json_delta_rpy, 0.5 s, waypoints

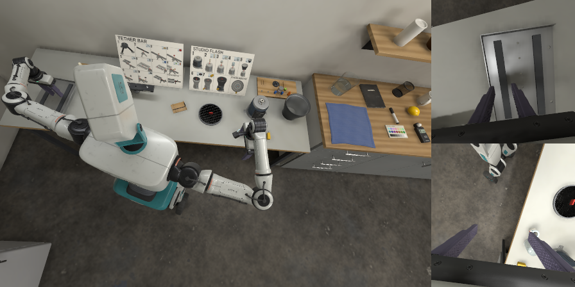R 329 -430 253, 0 0 -100, 90 43 0, 128. L 270 757 76, 0 -1 -100, -23 97 -1, 41. Base. Camera -97 -305 1218, 37 2 -93, 35 -93 12

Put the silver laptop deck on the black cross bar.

{"right": {"position": {"x": 0.0, "y": -0.1, "z": 0.0}}, "left": {"position": {"x": 0.5, "y": 0.8, "z": -27.3}, "rotation": {"roll": 0.1, "pitch": -0.1, "yaw": -0.1}}, "base": {"forward": -0.1, "left": 0.0, "turn_left": 0.0}}
